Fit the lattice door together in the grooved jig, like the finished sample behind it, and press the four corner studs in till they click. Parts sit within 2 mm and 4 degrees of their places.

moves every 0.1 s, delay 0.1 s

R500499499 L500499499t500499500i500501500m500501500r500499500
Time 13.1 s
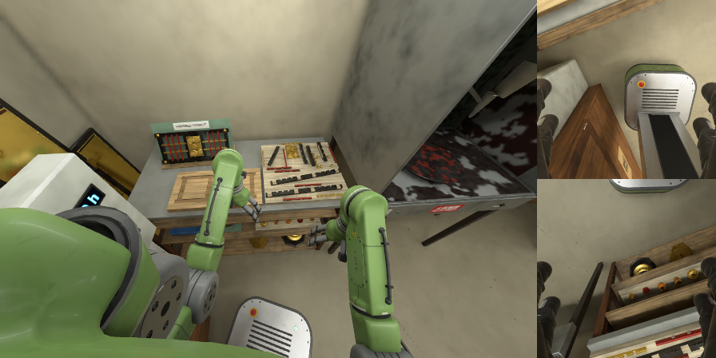C551 R553655304500600500404500528126t518426647i518574647m482574647r482426647e551620232 L472655336500600500596500472126t518574647i518426647m482426647r482574647e458618265 E517550

R500499503 L501504499t500494500i500506500m500506500r500494500
R500497509500499500500 L503511498t500488500i500512500m500512500r500488500
R500494521500497500500 L507522497t500489500i500512500m500512500r500488500
R500491533500495500500 L510535497t500493500i500507500m500507500r500493500
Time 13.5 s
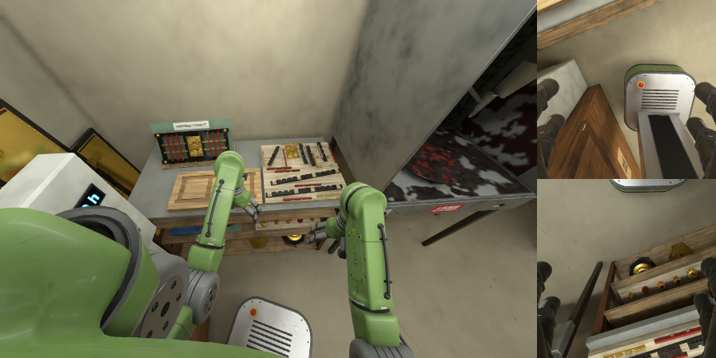C551 R553654309500600499404500526126t518426647i518574647m482574647r482426647e552619237 L474659335500600500596500472110t518563647i518437647m482437647r482563647e458621264 E517550

R501488543501494500500 L513544495t500501500i500504500m500504500r500496500e499520491
R501487548501493500500 L513548492t500502500i500504500m500504500r500496500e498516487
R501486550501493500500 L512546483t500500499i500504500m500504500r500496500
R501486550501493500500 L509541474t500496500i500504500m500504500r500496500
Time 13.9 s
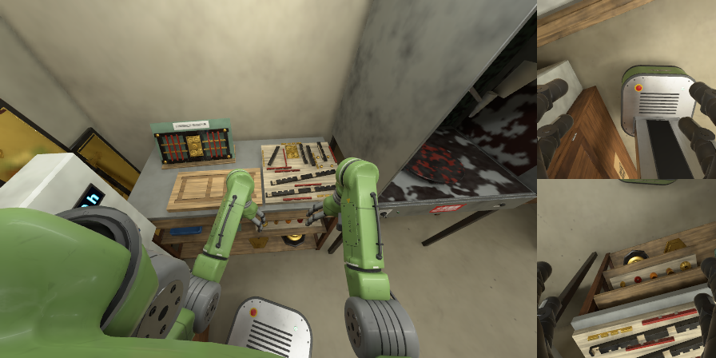C551 R553649325500600499402500518126t518426647i518574647m482574647r482426647e552614250 L478676333500600499596500472106t518563647i518441647m482441647r482559647e458627261 E517550

R501483548502493500500 L507536464t500494500i500504500m500504500r500496500
R501481546502493500500e501477544 L505534459t500495500i500504500m500504500r500496500e485512465
R501476545502493500500e501467540 L504533456t500496500i500504500m500504500r500496500e483510464
R500471542502494500500e501462538 L504533456t500496500i500504500m500504500r500496500e481506467
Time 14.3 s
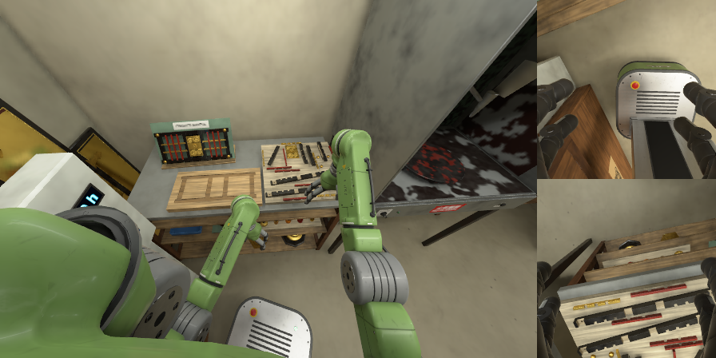C551 R554641347500600498400500507126t518426647i518574647m482574647r482426647e552602275 L481692316500600500596500472094t518556647i518446647m482446647r482554647e452633245 E517550

R500466540502494500500 L504533456t500497500i500504500m500504500r500496500e478501470
R500465539502494500500 L504533456t500496500i500505500m500505500r500495500e476499475
R501463538502495500500 L503533457t500496500i500505500m500505500r500495500
R501463538502495500500 L502534459t500496500i500505500m500505500r500495500
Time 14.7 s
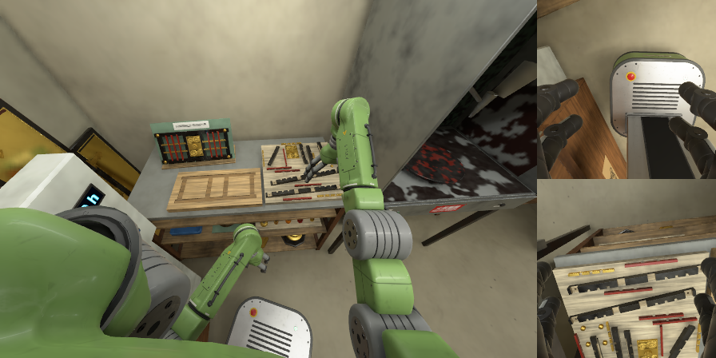C551 R554628364500600499400500499126t518426647i518574647m482574647r482426647e552587290 L483707298499600500596501472085t518552647i518451647m482452647r482548647e442633234 E517550

R501464537502495500500 L498538464t500496500i500505500m500505500r500495500
R501467535501495500500 L493542470t500496500i500505500m500505500r500495500
R501472527501496500500 L489545475t500496500i500505500m500505500r500495500
R501480518502497500500 L487546478t500496500i500505500m500505500r500495500
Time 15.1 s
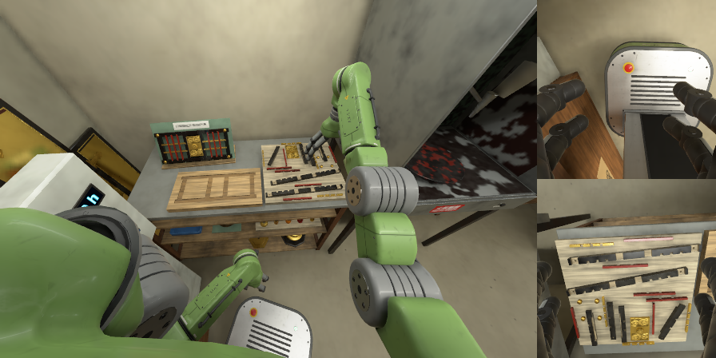C551 R554616376500600498400500493126t518426647i518574647m482574647r482426647e553575301 L482722287499600500596501472076t518548647i518456647m482456647r482544647e436634231 E517550

R500489509 L486547479t500496500i500505500m500505500r500495500
R500495503 L486547479t500496500i500505500m500505500r500495500
L486546480t500495500i500505500m500505500r500495500
R501499499 L486544481t500495500i500505500m500505500r500495500
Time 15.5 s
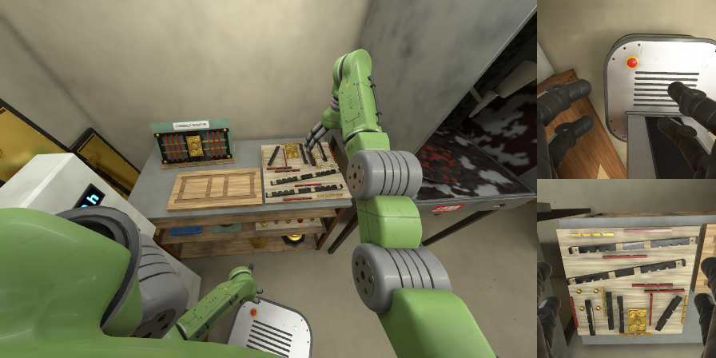C551 R554612380500600500400500491126t518426647i518574647m482574647r482426647e553569306 L476741278499600499596500472065t518543647i518462647m482462647r482538647e433636230 E517550

L489535485t500495500i500505500m500505500r500495500
L492524489t500495500i500505500m500505500r500495500
L496513494t500495500i500505500m500505500r500495500
L499505497t500495500i500505500m500505500r500495500
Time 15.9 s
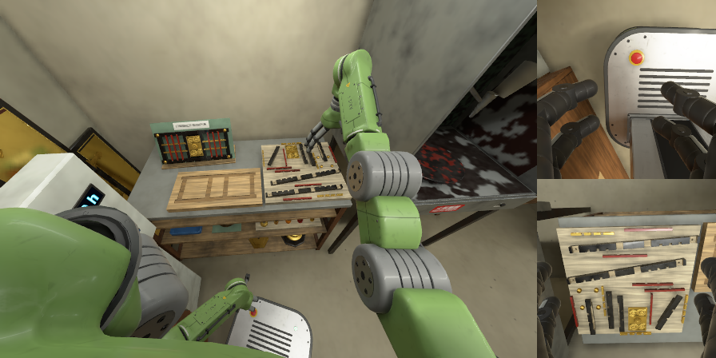C551 R554612380500600500400500491126t518426647i518574647m482574647r482426647e553569306 L472755273500600500596500472052t518536647i518468647m482468647r482532647e433640232 E517550

Lt500495500i500505500m500505500r500495500
Lt500495500i500505500m500505500r500495500
Lt500495500i500505500m500505500r500495500
Lt500495500i500505500m500505500r500495500
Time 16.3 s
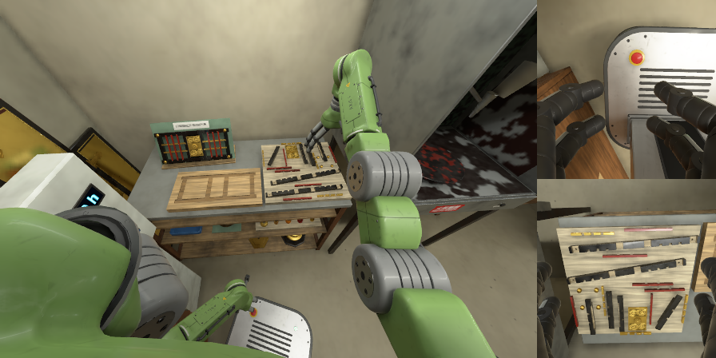C551 R554612381500600500400500491126t518426647i518574647m482574647r482426647e553569306 L472755273500600500596500472040t518530647i518474647m482474647r482526647e433640232 E517550

Lt500495500i500505500m500505500r500495500
R501499497e500507502 Lt500495500i500505500m500505500r500495500e496504496
Lt500495500i500505500m500505500r500495500
L501499499t500495500i500505500m500505500r500495500
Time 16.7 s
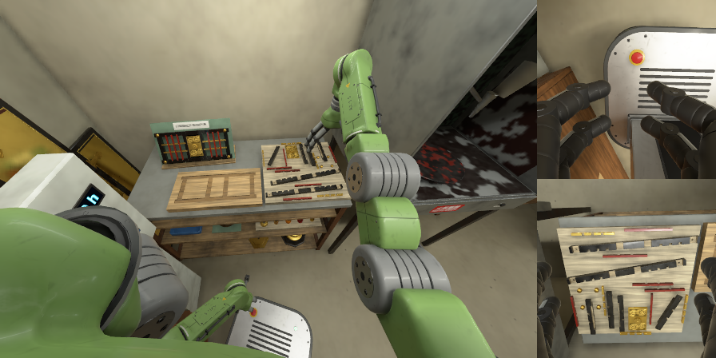C551 R554612380500600500400500491126t518426647i518574647m482574647r482426647e553570306 L471755273500600500596500472030t518524647i518479647m482479647r482521647e433640232 E517550

Lt500495500i500505500m500505500r500495500
R500499499 Lt500495500i500505500m500505500r500495500
Lt500495500i500505500m500506500r500494500
Lt500495500i500506500m500506500r500494500
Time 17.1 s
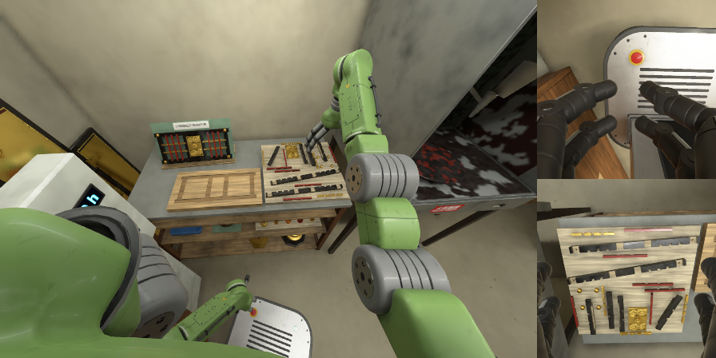C551 R554612380500600500400500491126t518426647i518574647m482574647r482426647e553571306 L472755273500600500596500472018t518518647i518484647m482484647r482516647e433640232 E517550

Lt500495500i500506500m500506500r500494500
Lt500495500i500506500m500506500r500494500
Lt500495500i500506500m500506500r500494500
Lt500495500i500506500m500506500r500494500
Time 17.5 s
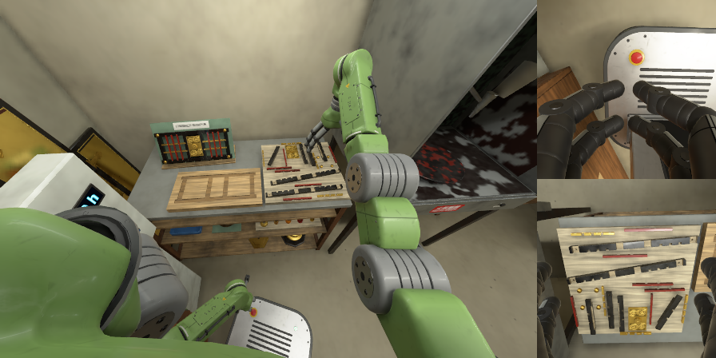C551 R554612380500600500400500491126t518426647i518574647m482574647r482426647e553571306 L472755273500600500596500472005t518512647i518491647m482491647r482509647e433640232 E517550

R500502498e500499501 L500502499t500495500e499505498
R500508498e500498500 L500509499t500495500m500503499r500497499e499512498
R501517498e500519501 L500517499t500496498i500507497m500508496r500492496e500519499
R501523499e501532502 L500524500t500487493i500520489m500521489r500479489e500525500
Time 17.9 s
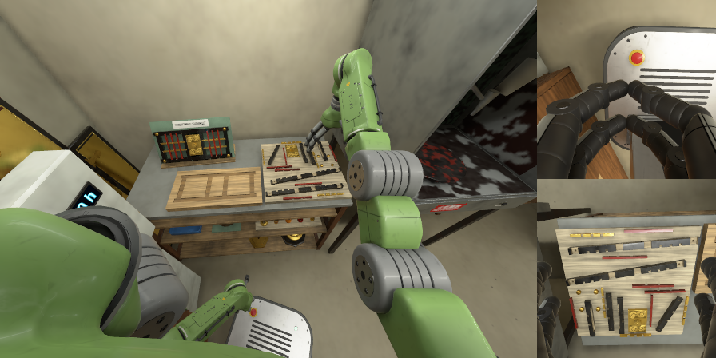C551 R554611380500600500400500491126t518426647i518574647m482574647r482426647e553569306 L472755273500600500596500472000t518507647i518494648m482494647r482506647e432640231 E517550

R501529498e500534502 L500528500t500494497i500510495m500511495r500489495e501528500
R500528499e500529500 L501529500t500497499i500506497m500507497r500493497e502527502
R500527498e500527500 L501527499i500505498m500506497r500494497e502525502
R500522498e500522501 L500521499m500506497r500494497e499523499
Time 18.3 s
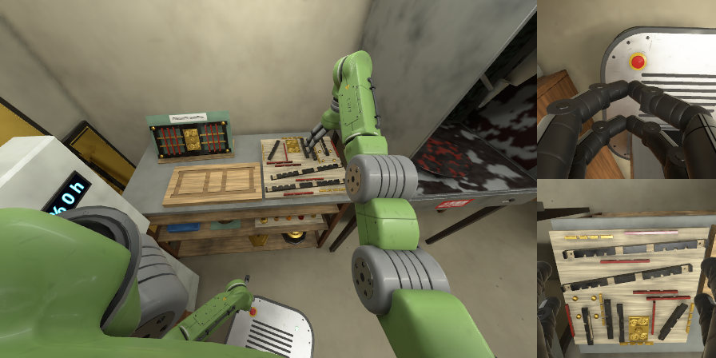C551 R554613380500600500400500491126t518426647i518574647m482574647r482426647e553572306 L472757273500600500596500472000t518507647i518495647m482494647r482506647e433642232 E517550

R500513498e500515501 L500513499t500497498m500506497r500494497e498518497
hold
L500501499i500505497
Lm500505497r500495497
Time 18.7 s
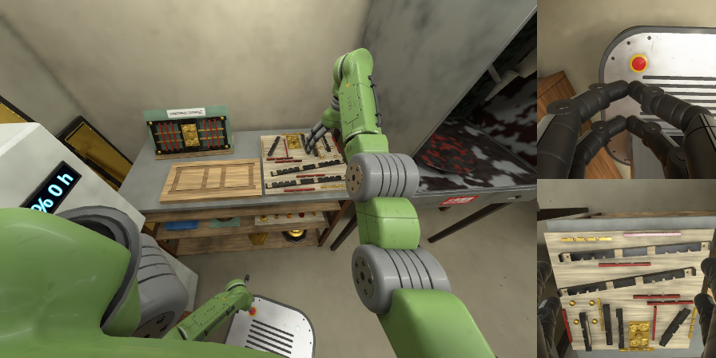C551 R554612380500600500400500491126t518426647i518574647m482574647r482426647e553571306 L472755273500600500596500472000t518508646i518495647m482494647r482506647e432641231 E517550

hold
Lt500498499
R501502498500498500500t500502500i500498500m500498500r500502500 Lm500505498r500495498
R503508497500494500500t500507502i500490503m500490503r500510503 Li500504498
R506517496500489500500t500503500i500497500m500497500r500503500
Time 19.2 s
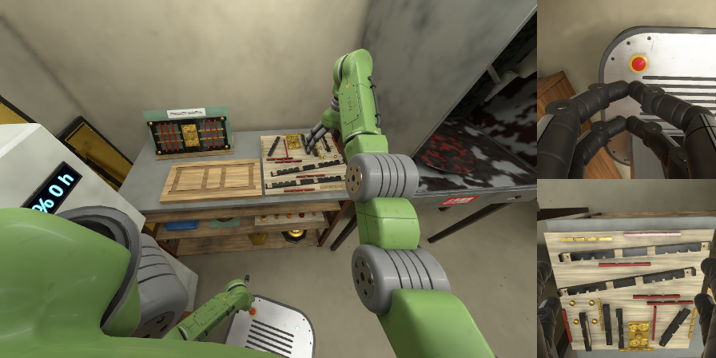C551 R554612380500600500400500490126t518427647i518573647m482573647r482427647e553571306 L472755273500600500596500472000t518508646i518495646m482494646r482506646e432641231 E517550

R510529494500481500500t500504499i500497499m500497499r500503499
R513540492500473500500t500505499i500496498m500496498r500504498
R514548491500468500500t500510499i500490499m500491499r500510499
R515550491500466500500t500510500i500489500m500489500r500511500
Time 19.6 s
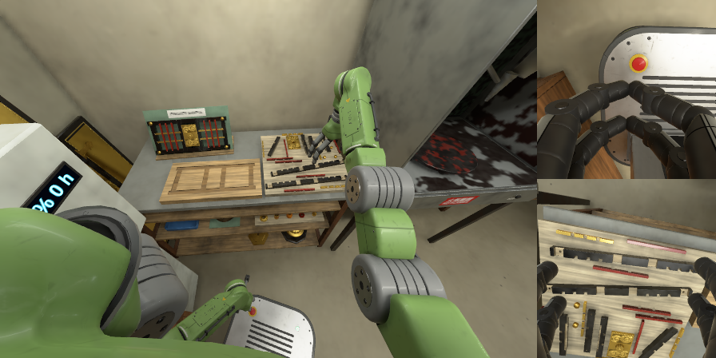C551 R558626378500600500408500460115t518434647i518565647m482565647r482435647e555583303 L472755273500600500596500472000t518508646i518495646m482494646r482506646e432641231 E517550

R516549490500466500500t500509500i500488500m500488500r500512500
R516546490501466500500t500506500i500488500m500488500r500512500 Lm500504498r500496498
R516542490501465501500t500505500i500488500m500488500r500512500
R516538490500464500500t500505500i500488500m500488500r500512500
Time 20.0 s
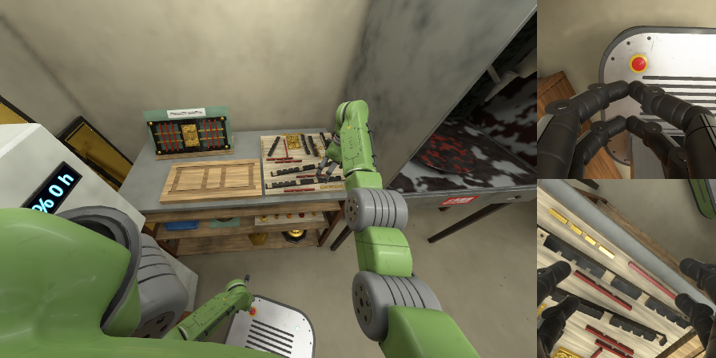C551 R565646375500600500439500421089t518445647i518551647m482551647r482449647e558595298 L472755273500600500596500472000t518508646i518495646m482494646r482506646e432641231 E517550

R516534490500464500500t500507500i500488500m500488500r500512500
R516533490501465500500t500508500i500488500m500488500r500512500
R515531491501466500500t500509500i500488500m500488500r500512500
R513526492501470500500t500509500i500488500m500488500r500512500
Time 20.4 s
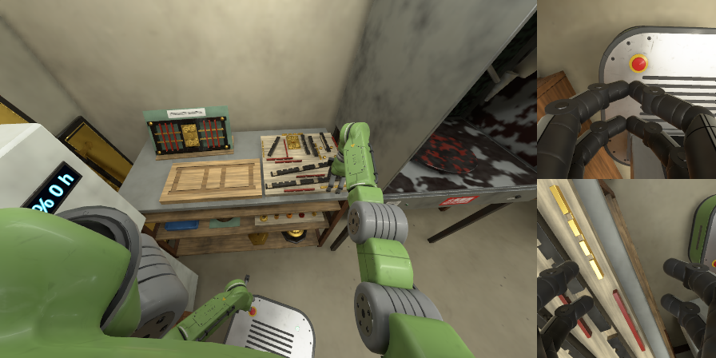C551 R571661371499600500486500401067t518454647i518537647m482537647r482463647e561601294 L472755273500600500596500472000t518508646i518495646m482494646r482506646e432641231 E517550

R510519493500478500500t500509500i500488500m500488500r500512500
R507512495500486500500t500512500i500495500m500495500r500505500
Rt500512500i500495500m500495500r500505500
Rt500512500i500498500
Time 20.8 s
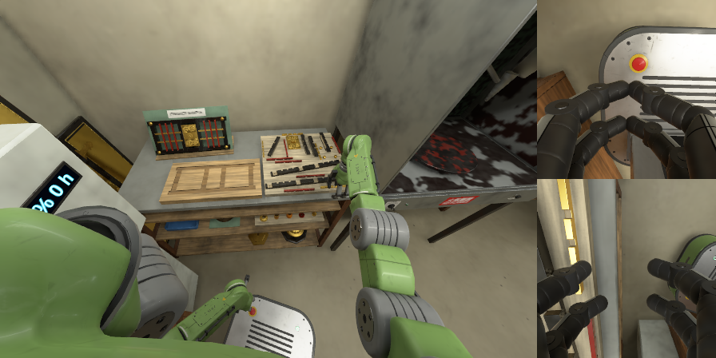C551 R575668369499600499514499401044t518466647i518526647m482526647r482474647e562603293 L472755273500600500596500472000t518508646i518495646m482494646r482506646e432641231 E517550

Rt500504499i500490498m500490498r500510498
Rt500501500i500499500m500499500r500501500
Rt500502500i500498500m500498500r500501500
R501499498t500510498i500491497m500491497r500509497
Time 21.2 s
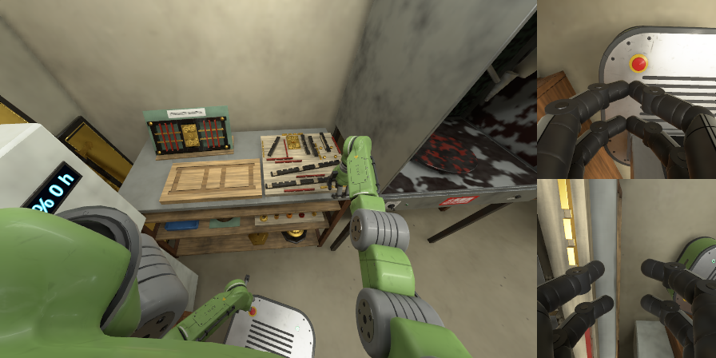C551 R575668369499600500514500401031t518473646i518520646m482521646r482480646e562603293 L472755273500600500596500472000t518508646i518495646m482494646r482506646e432641231 E517550

R502499497t500502500i500502500m500502500r500498500 B501500502
R503500496t500500501 Lt500498499m500503498r500497498 B501500503
R504499496500501500500t500497501i500507502r500493502 B502500504
R505499494 B502500505
